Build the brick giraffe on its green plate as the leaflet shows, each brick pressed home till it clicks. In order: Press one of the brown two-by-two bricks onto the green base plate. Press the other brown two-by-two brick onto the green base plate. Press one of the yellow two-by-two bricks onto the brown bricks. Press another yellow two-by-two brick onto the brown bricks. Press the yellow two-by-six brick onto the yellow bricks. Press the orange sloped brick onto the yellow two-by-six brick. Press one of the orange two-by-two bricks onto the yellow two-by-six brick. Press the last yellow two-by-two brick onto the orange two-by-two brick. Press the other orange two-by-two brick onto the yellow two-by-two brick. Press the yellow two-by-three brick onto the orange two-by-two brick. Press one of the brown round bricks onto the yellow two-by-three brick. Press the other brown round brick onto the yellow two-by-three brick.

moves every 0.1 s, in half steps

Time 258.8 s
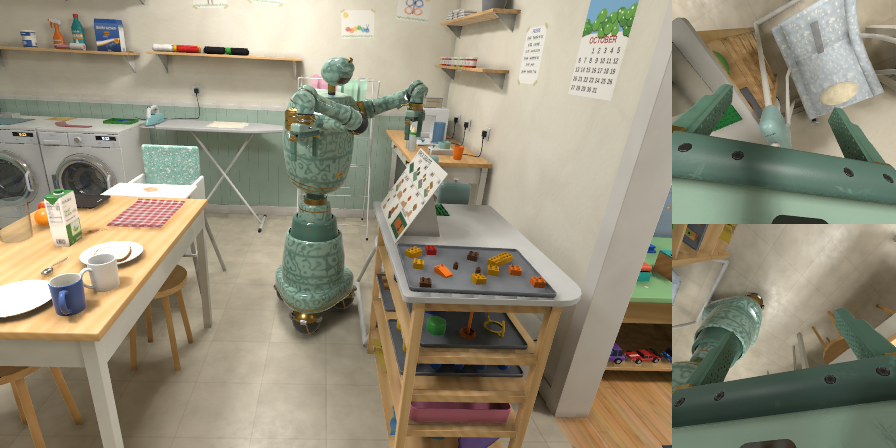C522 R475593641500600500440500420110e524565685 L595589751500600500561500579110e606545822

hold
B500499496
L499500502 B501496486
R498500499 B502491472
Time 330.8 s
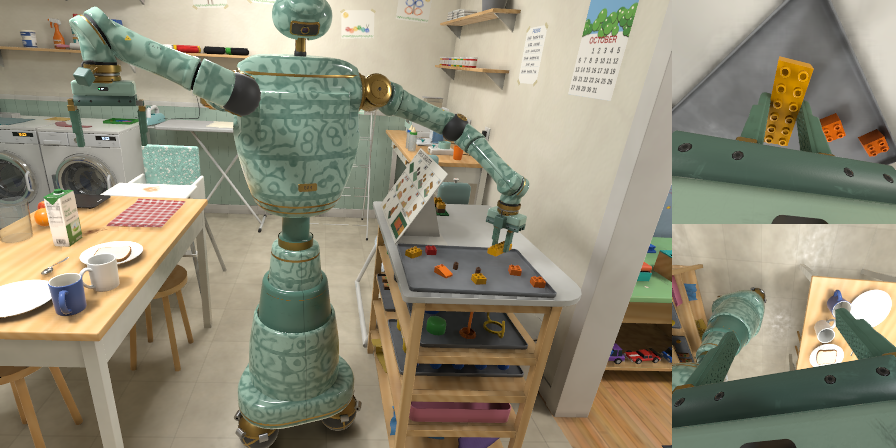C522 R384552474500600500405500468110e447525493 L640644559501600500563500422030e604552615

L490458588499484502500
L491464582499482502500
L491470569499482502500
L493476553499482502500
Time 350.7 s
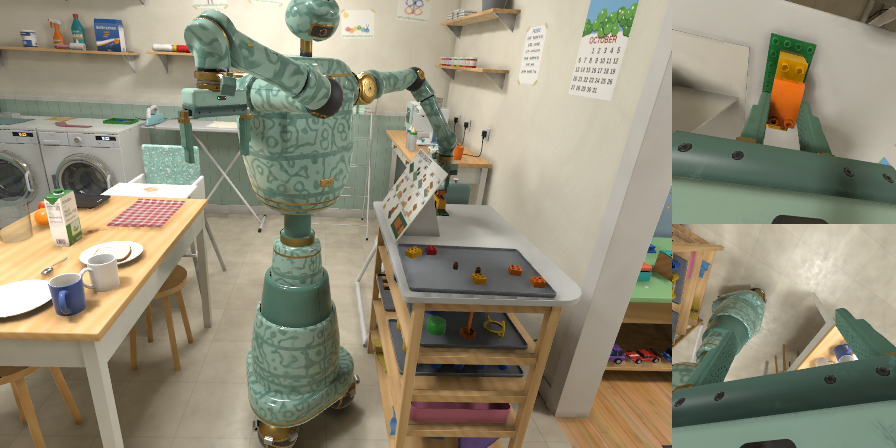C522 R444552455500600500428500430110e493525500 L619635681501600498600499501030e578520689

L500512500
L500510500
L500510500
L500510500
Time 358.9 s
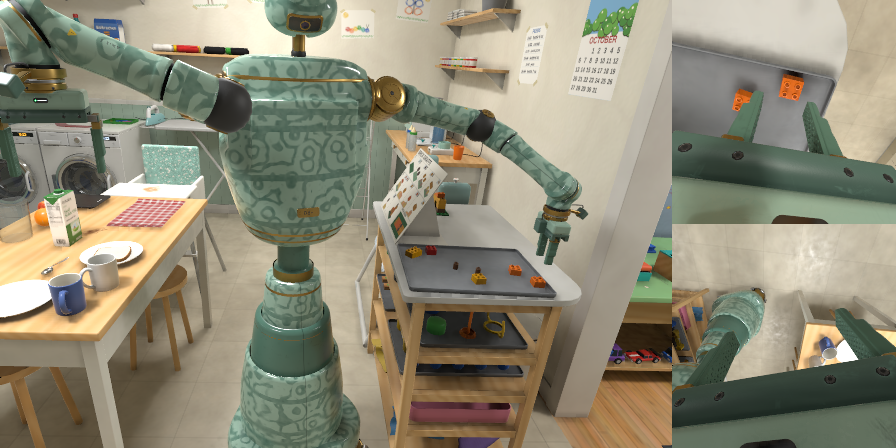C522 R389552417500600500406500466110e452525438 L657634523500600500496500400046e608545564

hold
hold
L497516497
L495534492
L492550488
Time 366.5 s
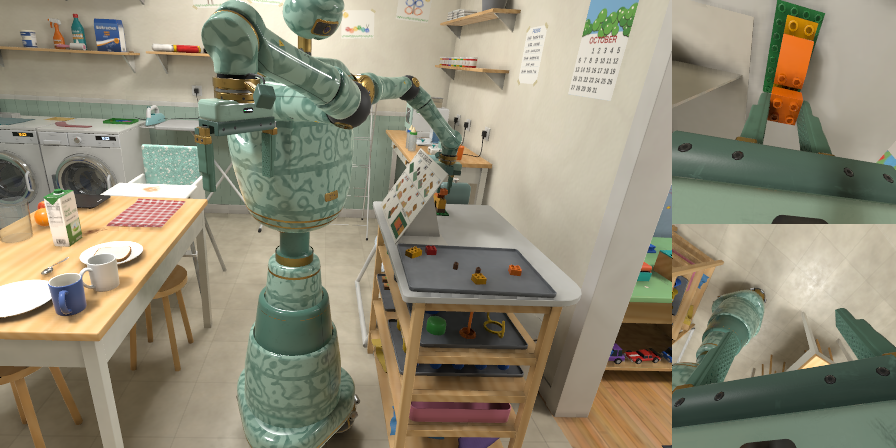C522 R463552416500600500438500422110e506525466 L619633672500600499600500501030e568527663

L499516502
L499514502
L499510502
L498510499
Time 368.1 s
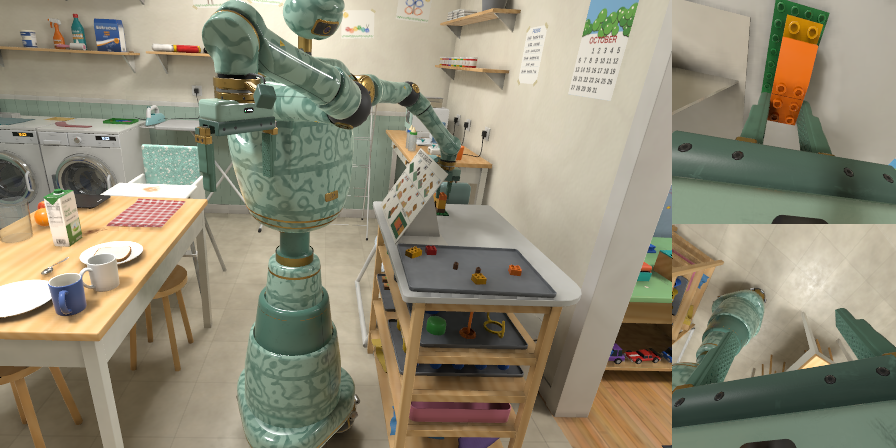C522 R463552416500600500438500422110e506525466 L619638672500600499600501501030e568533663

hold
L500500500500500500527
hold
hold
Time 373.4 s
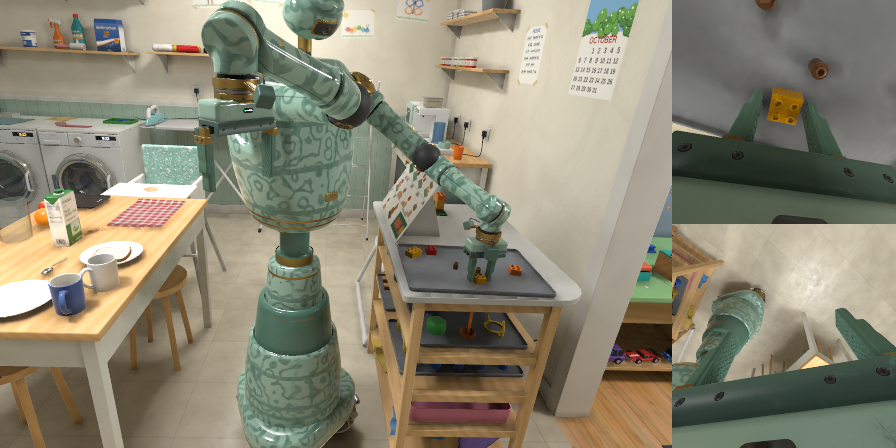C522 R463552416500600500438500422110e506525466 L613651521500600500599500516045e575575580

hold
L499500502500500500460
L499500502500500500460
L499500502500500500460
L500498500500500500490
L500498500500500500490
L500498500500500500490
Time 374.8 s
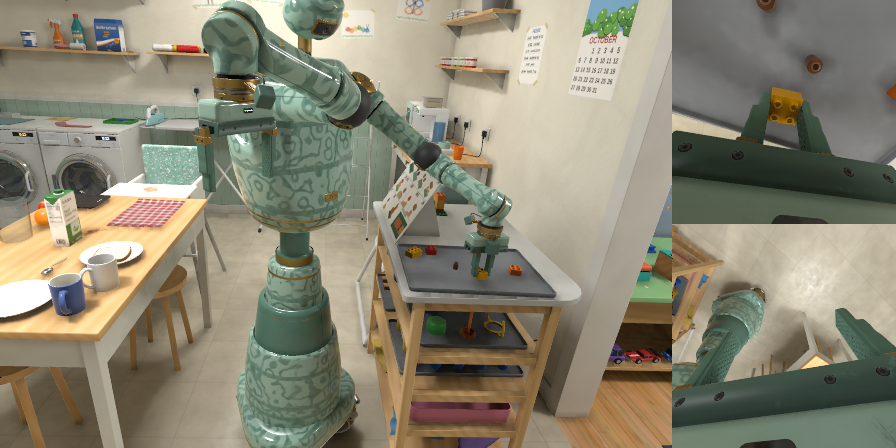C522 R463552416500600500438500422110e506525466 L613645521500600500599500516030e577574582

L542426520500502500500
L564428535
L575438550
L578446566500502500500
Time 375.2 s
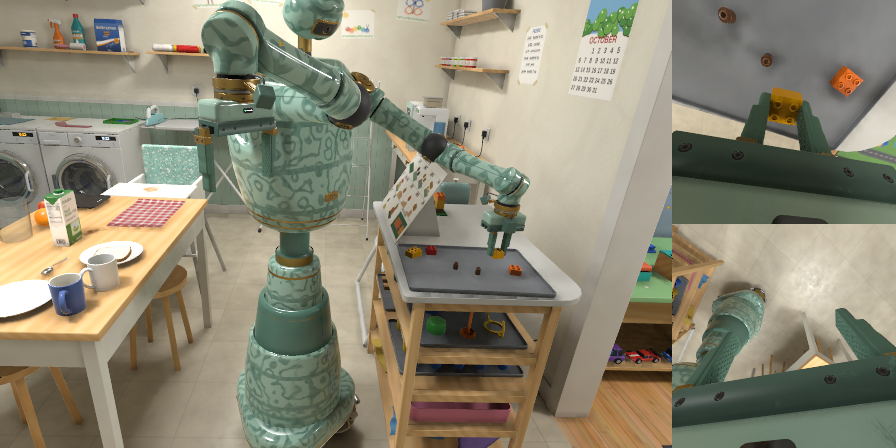C522 R463552415500600500438500422110e506525466 L625633528500600500599500515030e582568586

L572452576500504500500
L560458591
L546464600500502500500
L532472608
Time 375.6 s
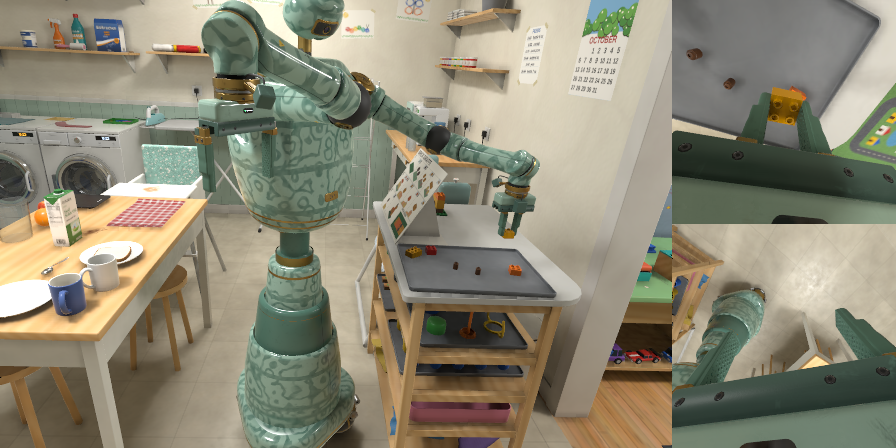C522 R463552416500600500438500422110e506525466 L639623548500600500599500513030e587563598

L519480614502504501500
L508486616e498486602
L497490616
L490494618500502500500
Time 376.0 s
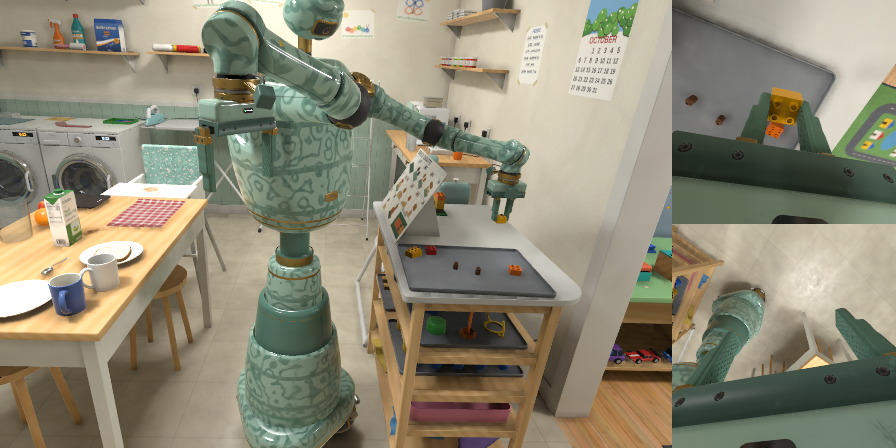C522 R463552416500600500438500422110e506525466 L640621569501600501599499511030e587561619

L486496617500504500500
L482500617
L478502616499502502500
L476504615499502502500
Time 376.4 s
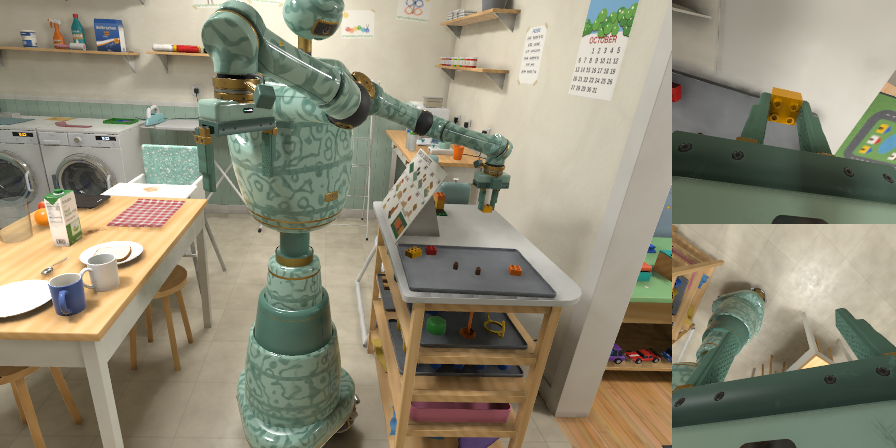C522 R463552416500600500438500422110e506524466 L637621593501600500600499509030e581556639

L477504613500504500500
L475504612
L472504614502504501500
L472506614
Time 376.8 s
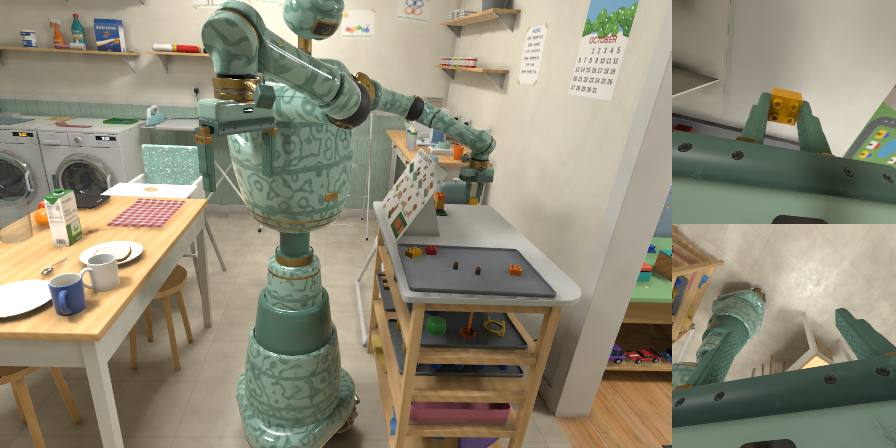C522 R463552416500600500438500422110e506525466 L631623620501600501600499506030e574544655

L473508612499502502500
L471508611499502502500
L471508613500504500500
L471510613
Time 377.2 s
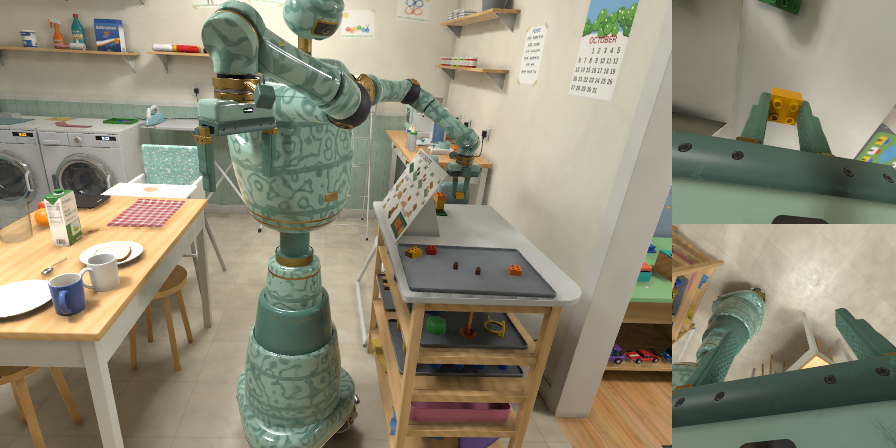C522 R463552416500600500438500422110e506525466 L626626644501600500600499505030e569530662

L473510612500504500500
L476510604
L478510594
L479512578502502501500
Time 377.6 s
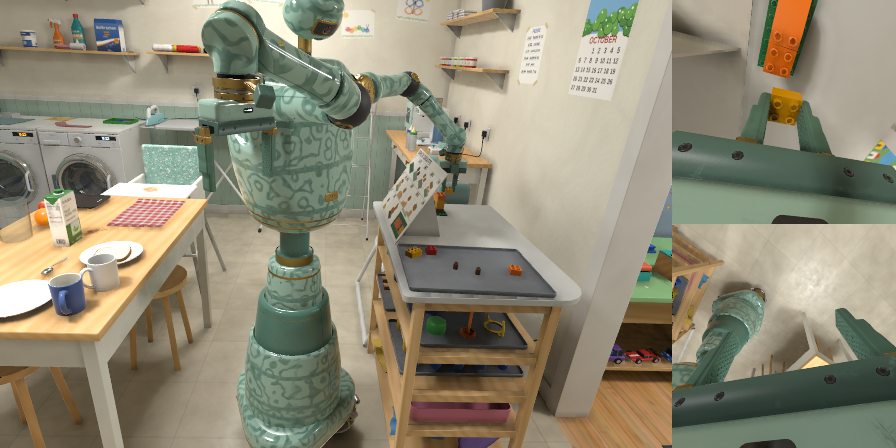C522 R463552416500600500438500422110e506525466 L621628665501600500600499503030e568524663

L484510560502504501500
L490508539
L493506523500502500500
L498504510
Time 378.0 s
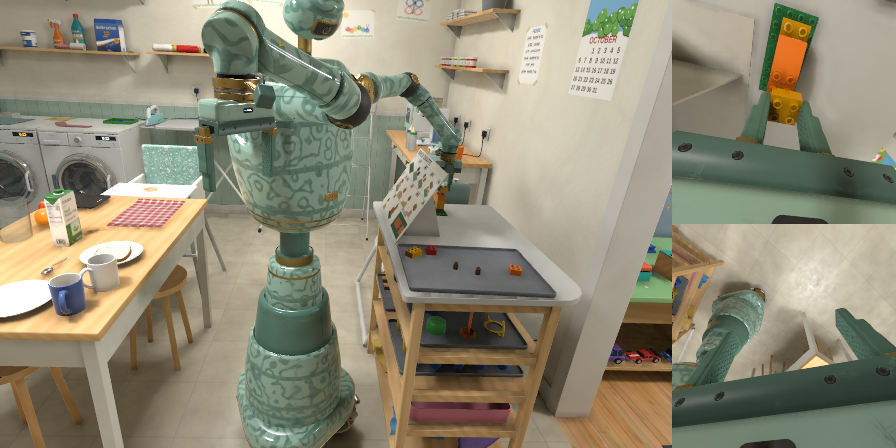C522 R463552416500600500438500422110e506525466 L619630672500600501600500501030e567524664

L499502504
hold
hold
L494500498500504500500
L488502498500508500500
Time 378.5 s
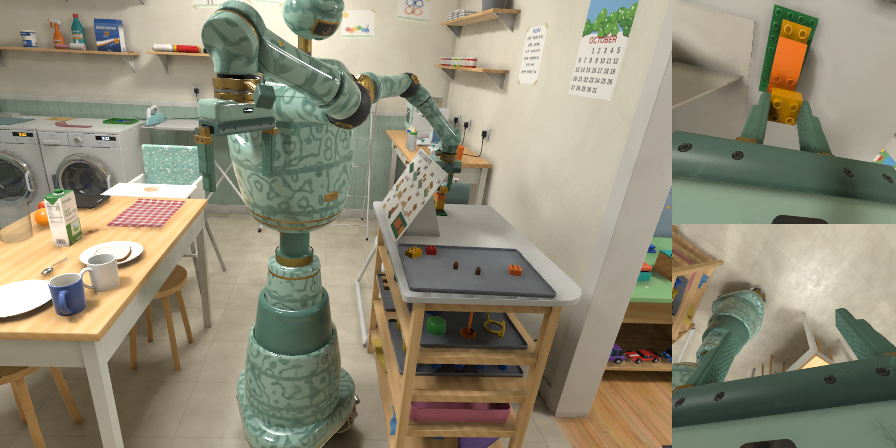C522 R463552416500600500438500422110e506525466 L619630672501600501600499500030e567525664

L490502498
L496502499
L500504500
L500506500
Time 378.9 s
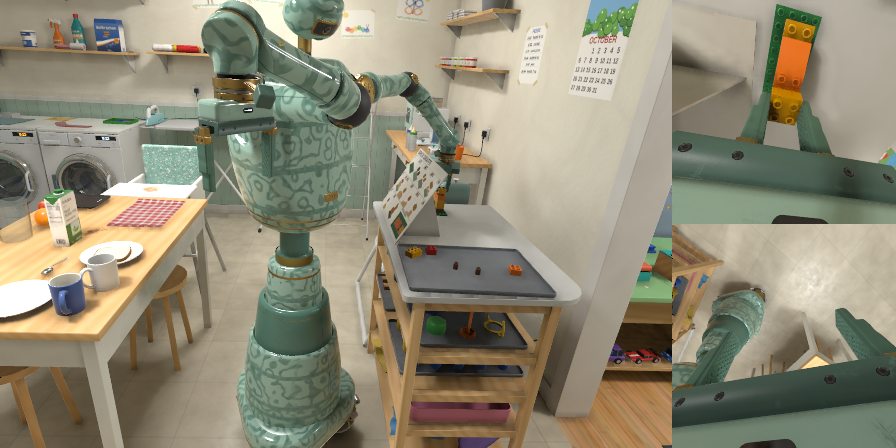C522 R463552416500600500438500422110e506525466 L618631672501600501600500498030e567524664

L500508500
L498508499
L498510499
L498512499
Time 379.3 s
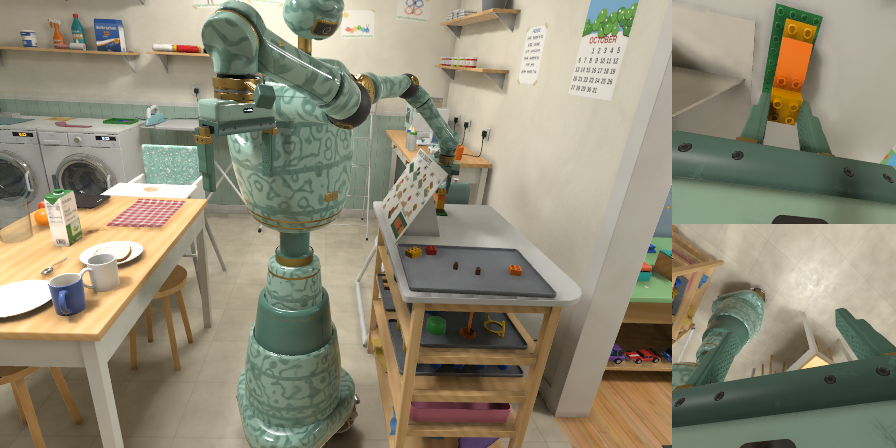C522 R463552416500600500438500422110e506525466 L618633672501600501600499498030e567526664

L498514499
L498518499
L498518499
L498518499
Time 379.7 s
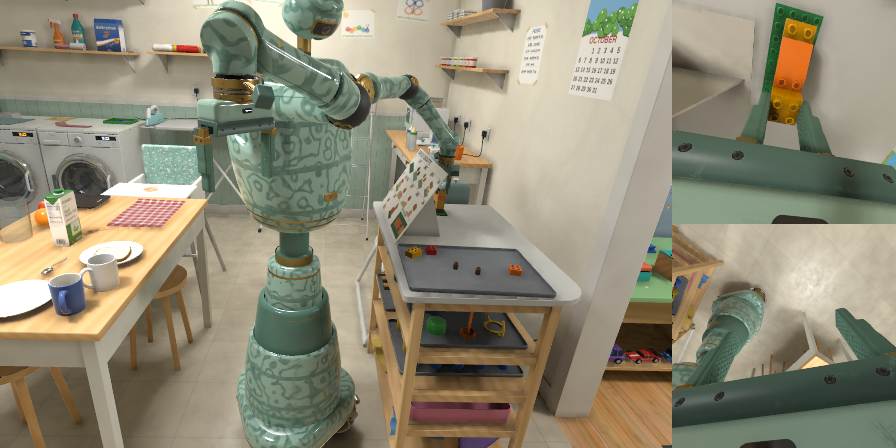C522 R463552415500600500438501422110e506525466 L618633672501600501600499498030e567527664

L498512499
L498504499
L498502499
hold
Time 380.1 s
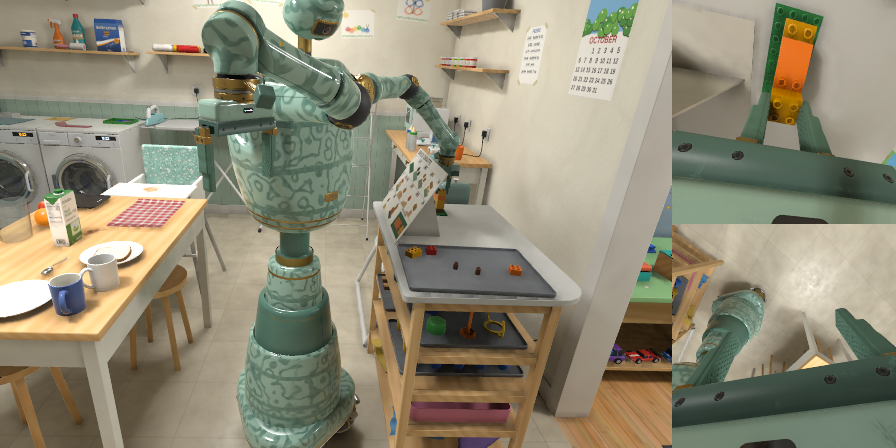C522 R463552416500600500438500422110e506525466 L618633672501600501600499498030e567526664

hold
hold
L500500500500500500528
hold
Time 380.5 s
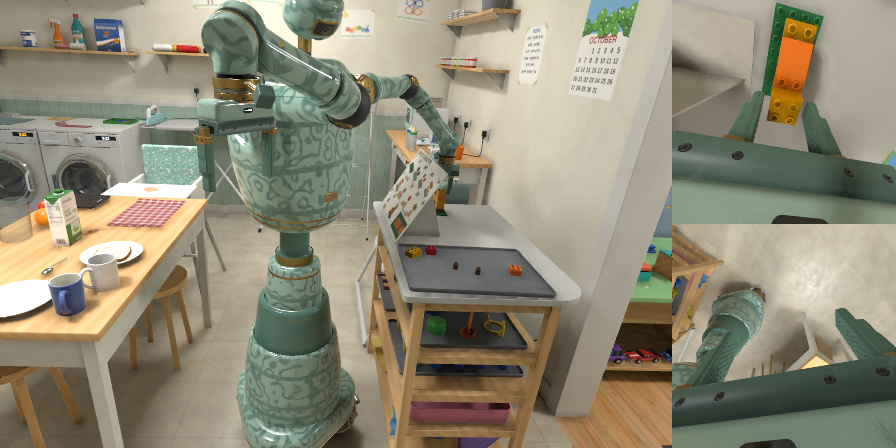C522 R463552416500600500438500422110e506525466 L618634672501600501600499498058e567526664

hold
hold
L499496502
L499480502
L500462500
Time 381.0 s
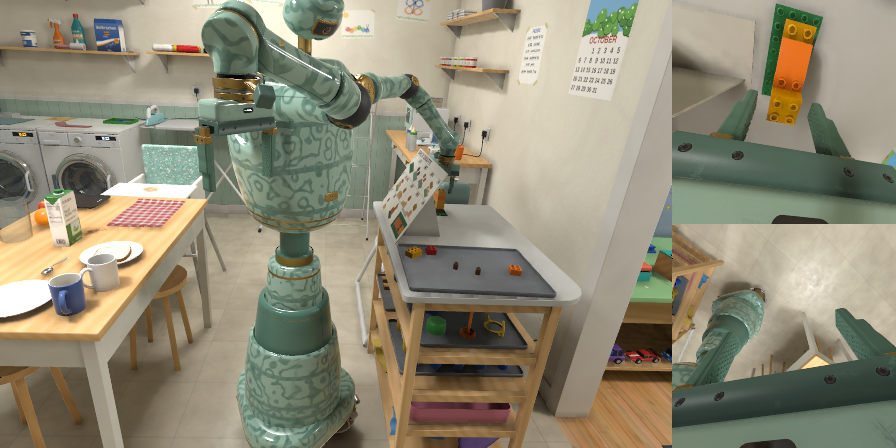C522 R463552416500600500438500422110e506525466 L618632672501600501600499498058e567525664

L500438494500498500500
L503428486500494500488
L516456457500492500500
L529496423500492500500
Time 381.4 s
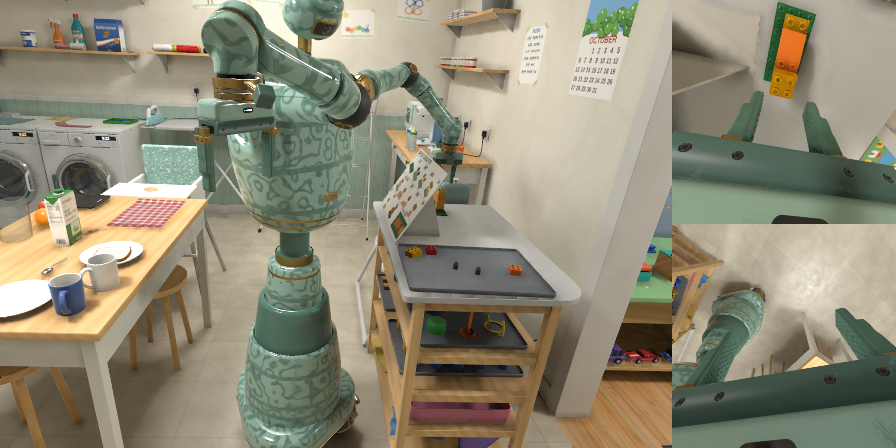C522 R463552416500600500438500422110e506525466 L619620668501600501600499501046e566516664

L537522407499490502500
L540528406500488500500
L537528407500490500500
L532528408498490499500
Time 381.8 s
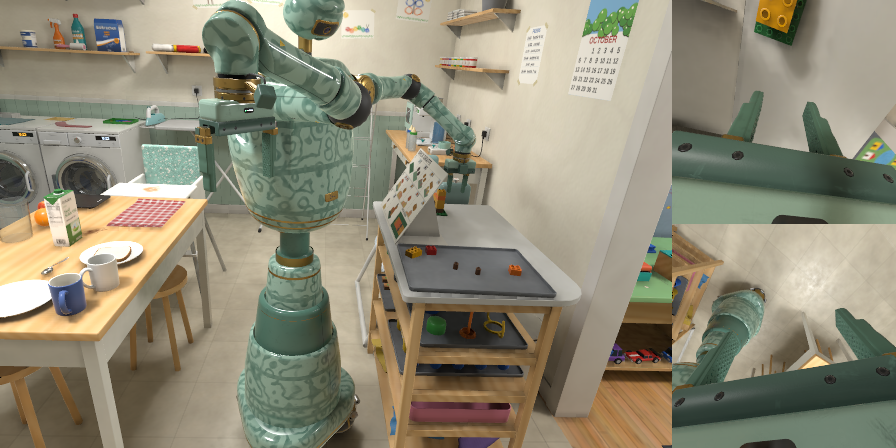C522 R463552416500600500438500422110e506525466 L627625649500600501600500508046e569528662

L532526409498490499500
L532524416501490498500
L527518427501490498500
L521512437500490500500
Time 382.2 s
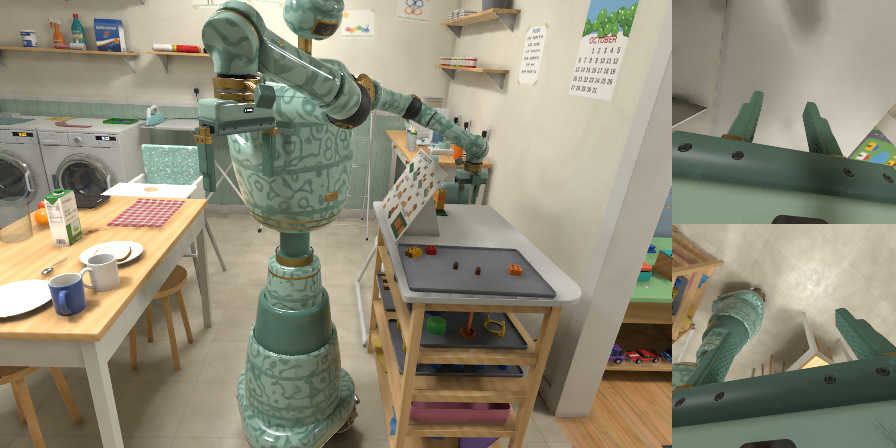C522 R463552416500600500438500422110e506525466 L633630631500600501599500515046e572545657

L514506452498490499500
L510502463498490499500
L505500481
hold
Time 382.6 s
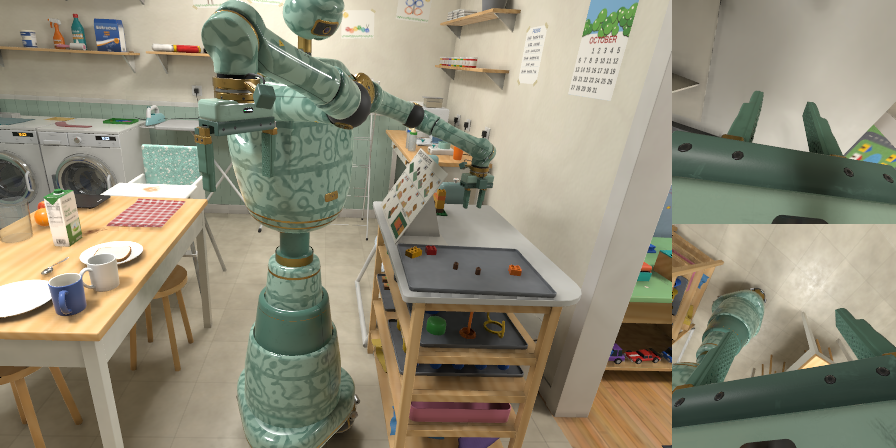C522 R463552416500600500438500422110e506525466 L636631623500600500598500521046e574551653

hold
hold
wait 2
B502499492
B505497477
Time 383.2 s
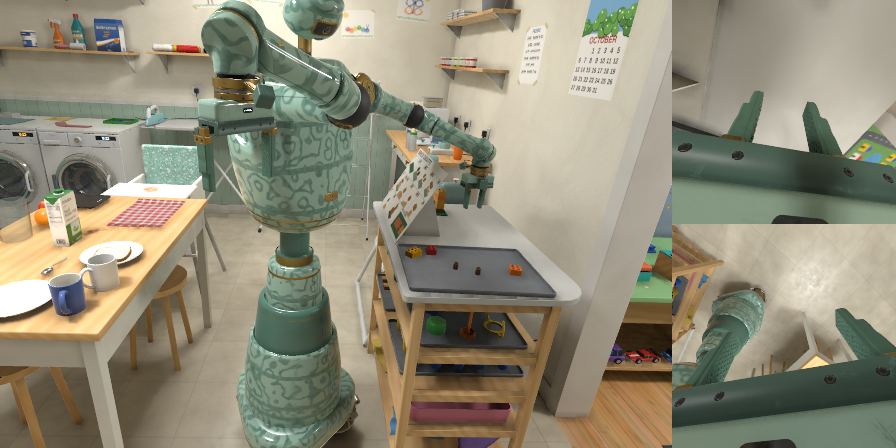C522 R462552416500600500437500422110e506525465 L636631622500600500598500520046e575551652

B508494459
B510492446
B512490436
B513489430
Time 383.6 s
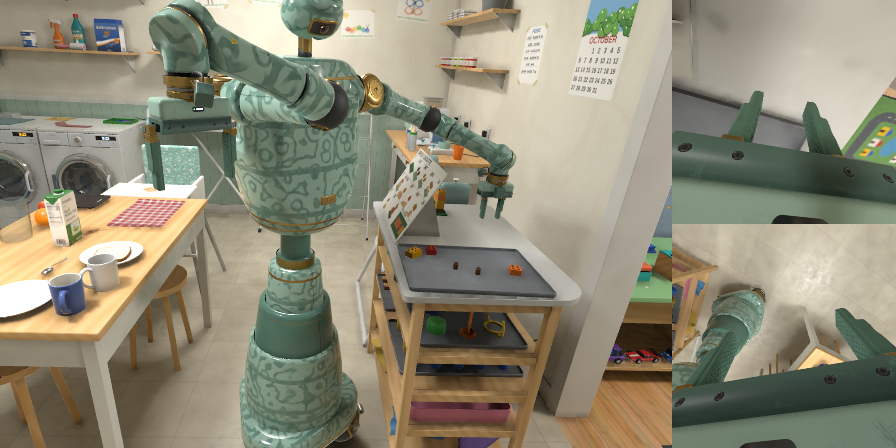C522 R442552413500600500427500432110e492525456 L644631592500600500600500506046e588551631

B514489428
B513489432
B511491440
B509493453
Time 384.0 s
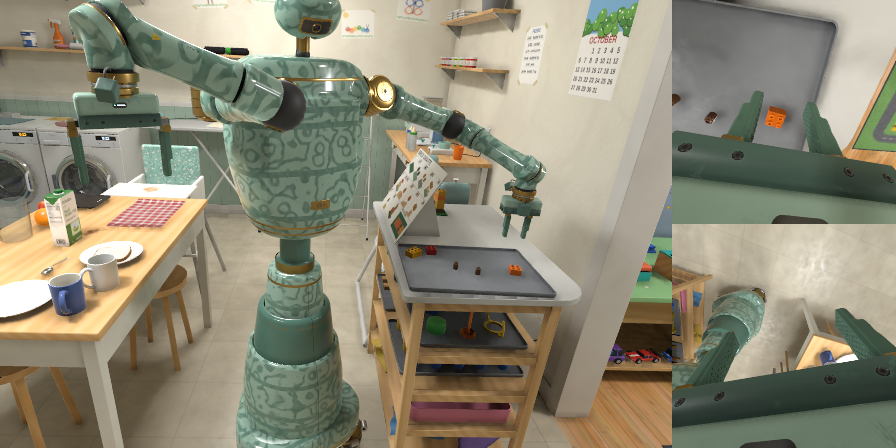C522 R415552415500600500415501447110e473524448 L648631551500600500599500487046e600551601

B506495469
B503498486
hold
hold
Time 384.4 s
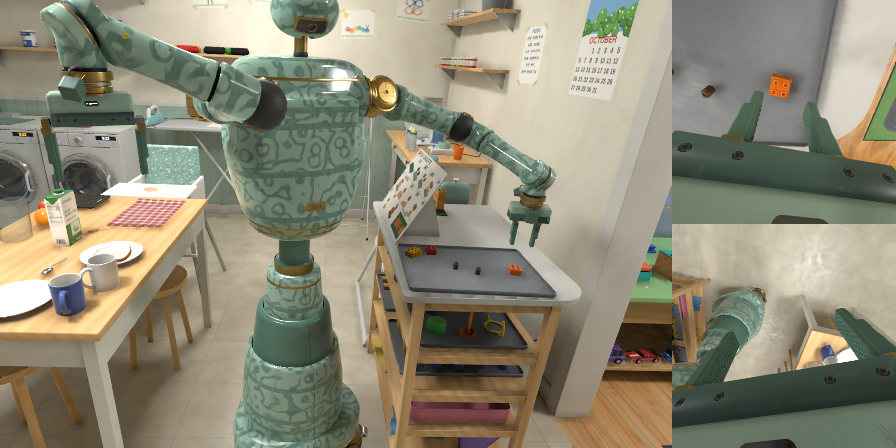C522 R408552417500600500412501452110e467524446 L647631540500600500598500481046e602551591

hold
hold
hold
hold
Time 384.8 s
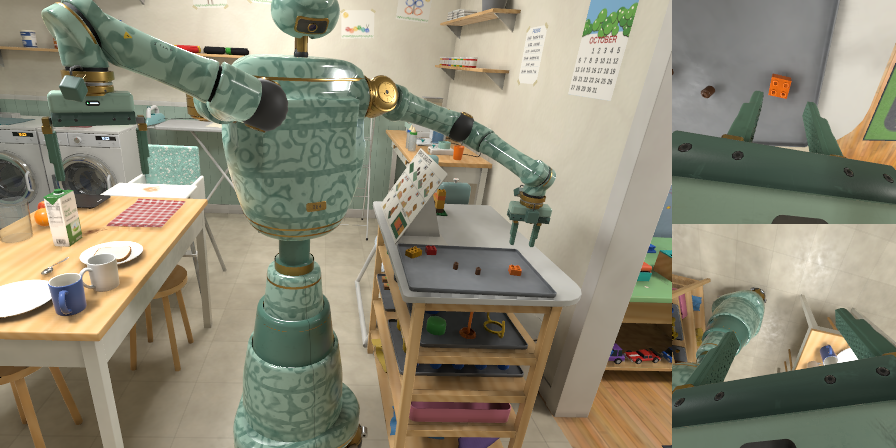C522 R408552417500600500412500452110e467525446 L647631540500600500598500481046e602551592

hold
L499514497
L496530494
L493544491
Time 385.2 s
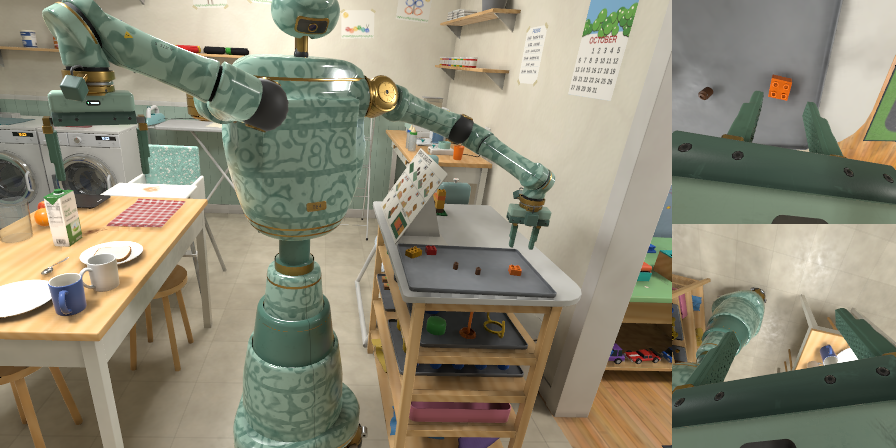C522 R408552417500600500412500452110e467525446 L647634539500600500598500481046e602553590

L493550491
L494552493
L494552493
L495550496
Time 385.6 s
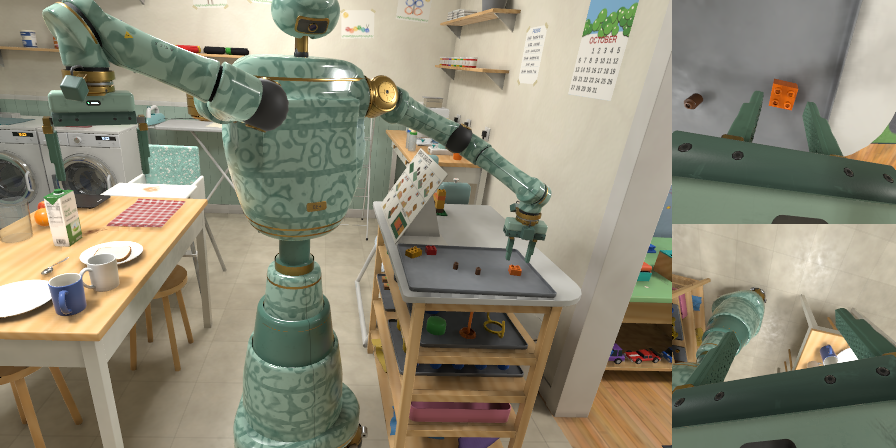C522 R408552417500600500412500452110e467525446 L646644538500600500598500481046e600560586

L497546497
L498534499
L500520500
L499508502
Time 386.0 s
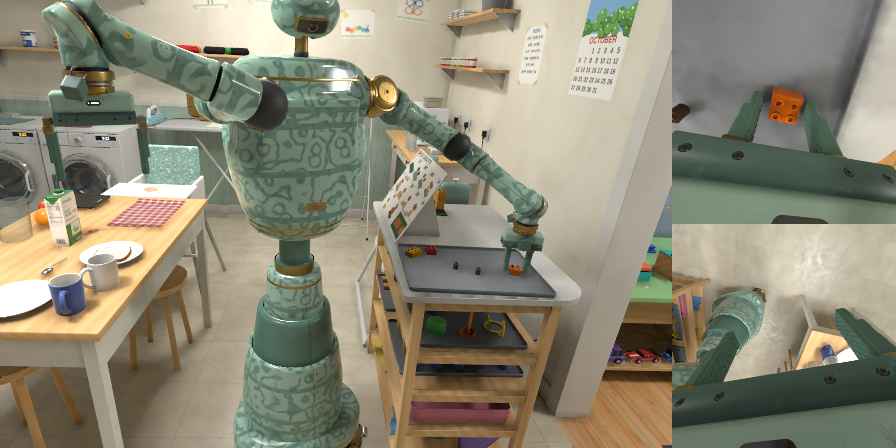C522 R408552417500600500412500452110e467525446 L646652537500600500598500481046e599565583

L500502500
L500500500
L500500500500500500460
L500500500500500500460
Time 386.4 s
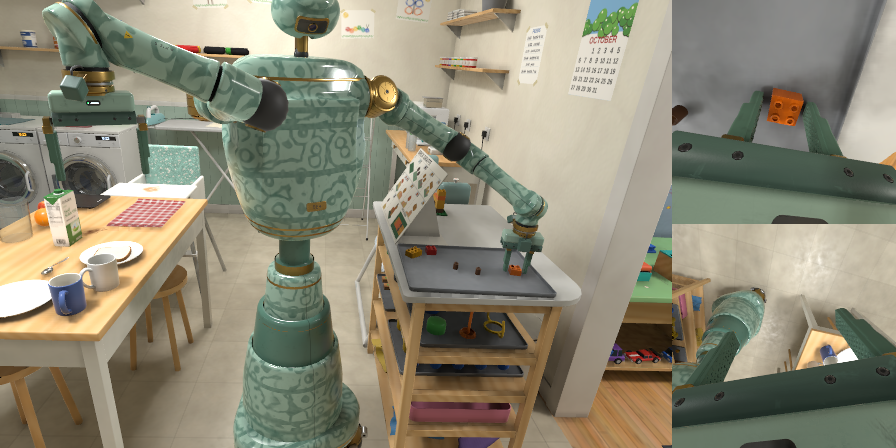C522 R408552417500600500412500452110e467525446 L646652537500600500598500481046e599565583

L500498500500500500462
hold
hold
hold
L500480500
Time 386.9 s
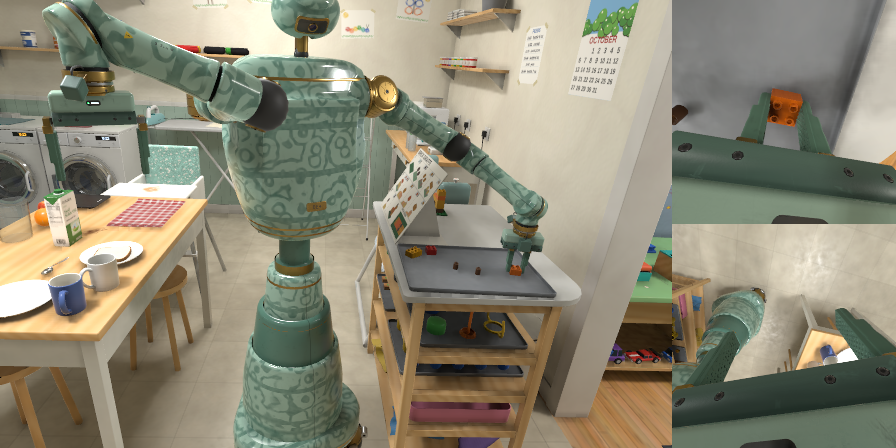C522 R408552417500600500412500452110e467525446 L646652537500600500598500481030e599565583

L501458503500502500500
L513436511500506500500
L529426519500512500500
L553428535499516502500
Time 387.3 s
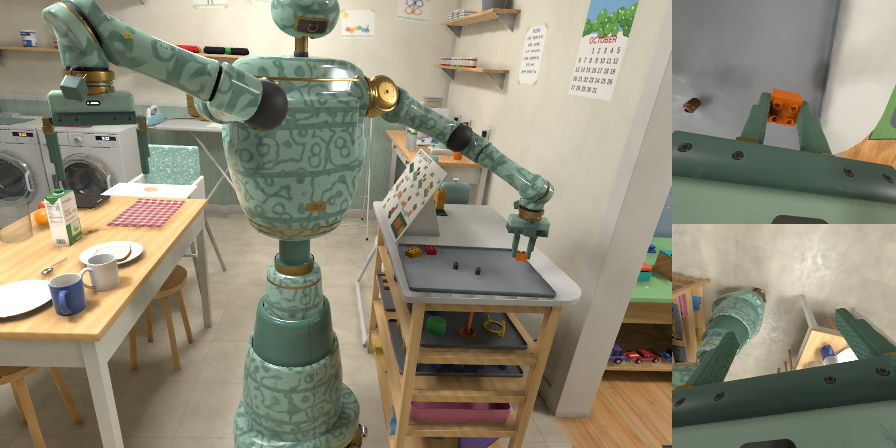C522 R408552417500600500412500452110e467525446 L649641539501600500597499477030e601558587

L568436547501520503500
L570438552500520500500
L565438550500520500500
L553442546500520500500
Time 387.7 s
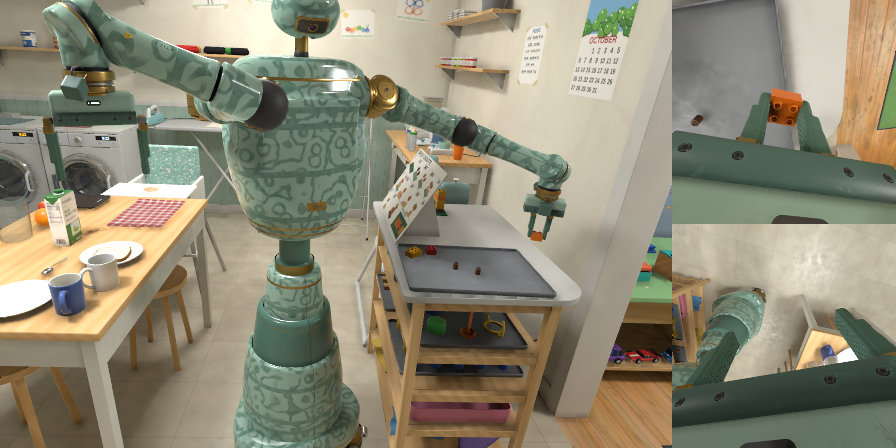C522 R408552417500600500412500452110e467525446 L664626550499600499592500462030e603554586

L542450537500520500500
L529460526501520498500
L519470518503518499500
L511482511502512501500
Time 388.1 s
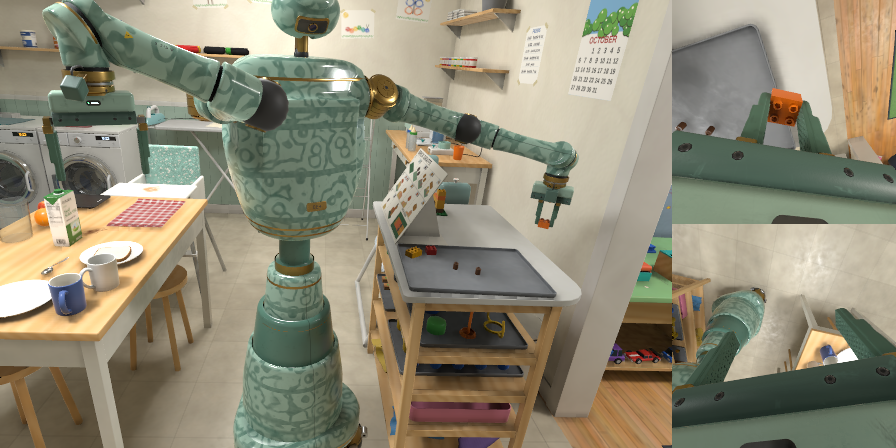C522 R408552417500600500412500452110e467525446 L670619555500600500586500449030e604551584

hold
hold
hold
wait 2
B500500506
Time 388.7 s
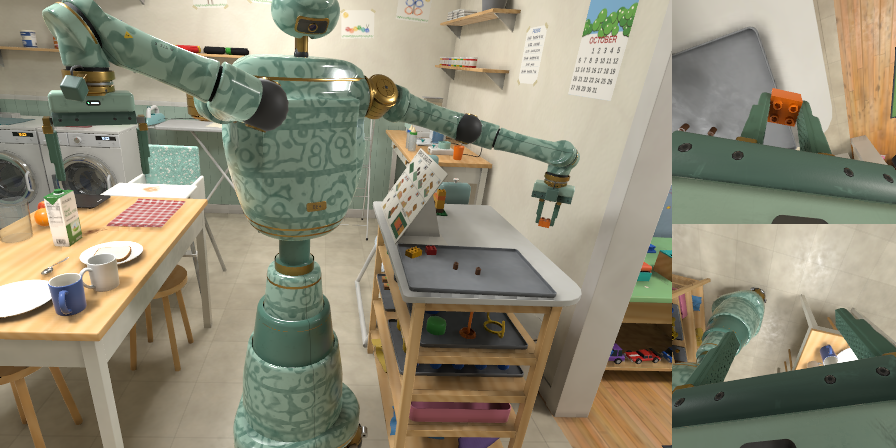C522 R408552417500600500412500452110e467525446 L671618555500600500586500449030e605551583

B501499518
B501498533
L499500502 B501498545
B501498556
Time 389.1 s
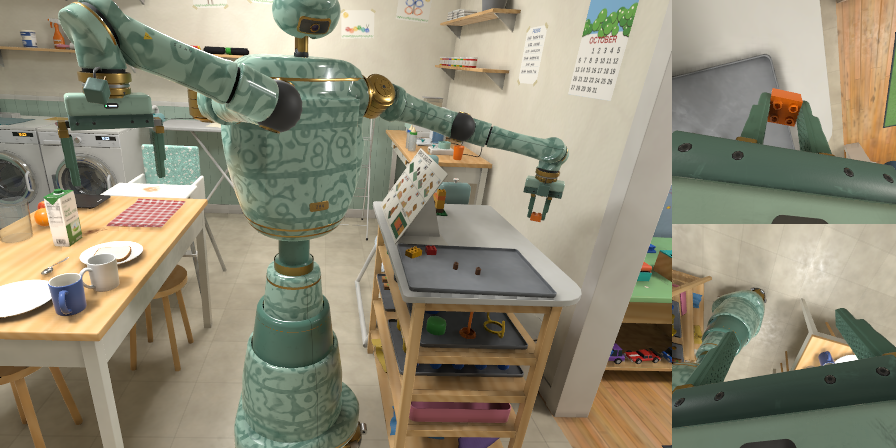C522 R416552412500600500415500447110e475525445 L669618568500600500589501454030e601551593

B501498565
B502497573
B502497577
B502497580
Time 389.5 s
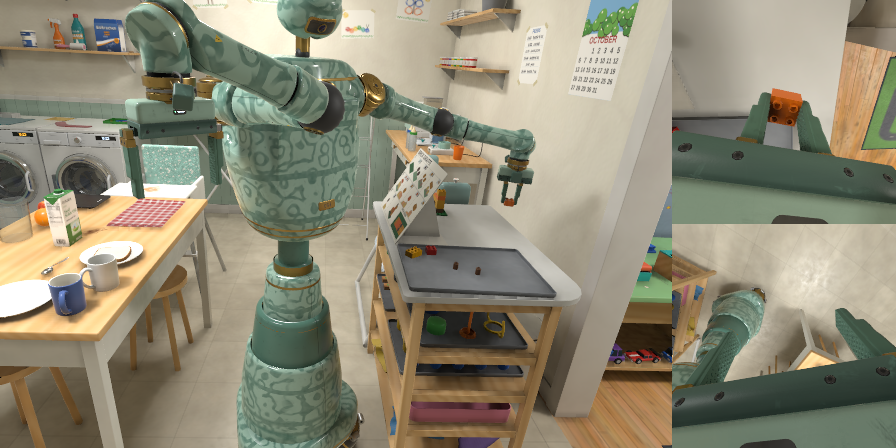C522 R447552402500600500429500429110e495525447 L660619609499600500597501475030e589551617

B502497579
B502497576
B501498570
B501498562
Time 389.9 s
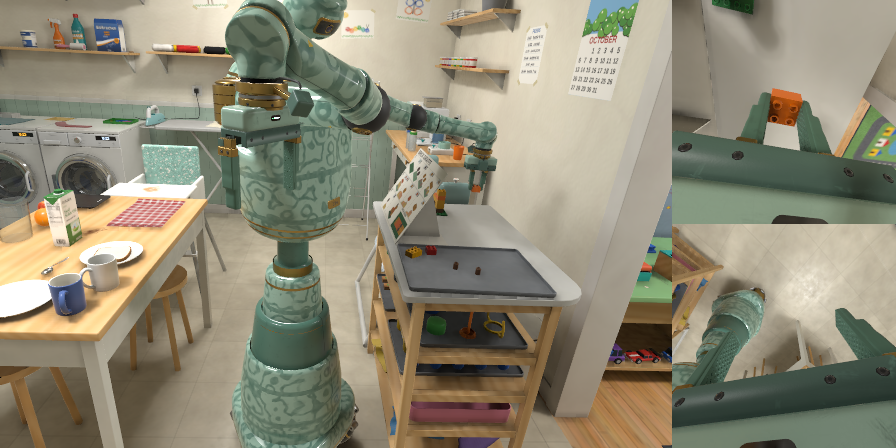C522 R479552399500600500446500416110e516525453 L641619647500600500600500497030e570551639

B501498552
B501498540
B501499527
B500499514
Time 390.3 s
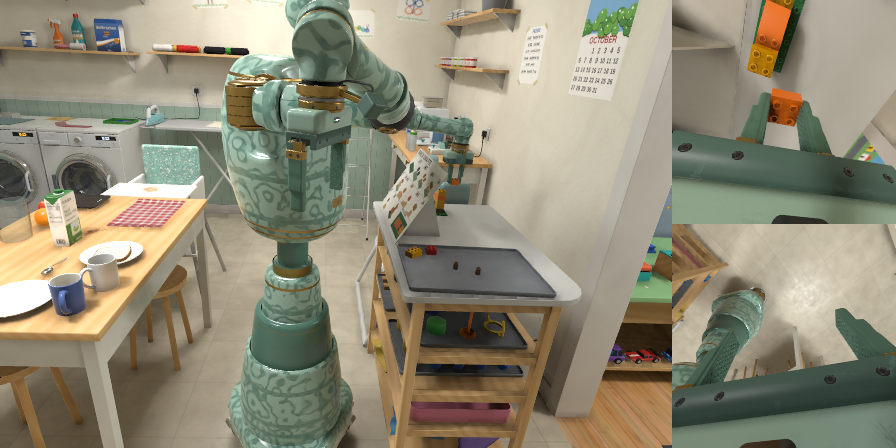C522 R496552400500600500457500410110e527525458 L628619666500600500600500509030e558551650

hold
hold
hold
hold
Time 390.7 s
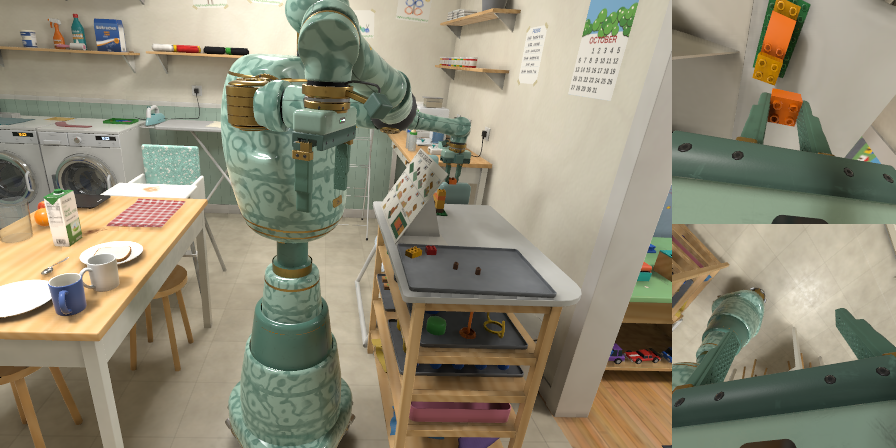C522 R497552400500600500458500409110e528525458 L626618667500600500600500510030e557551650

L486500510500504500500
L470502517500510500500
L465508519500512500500
L470518517498512499500
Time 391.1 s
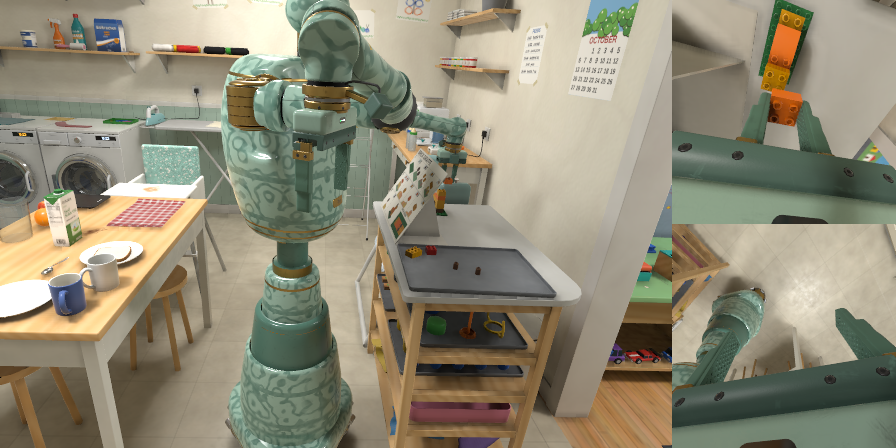C522 R497552400500600500458500409110e528525458 L622620670500600500600500504030e553549655

L481520512498512499500
L491516507499512497500
L496508505
L499502502500502500500
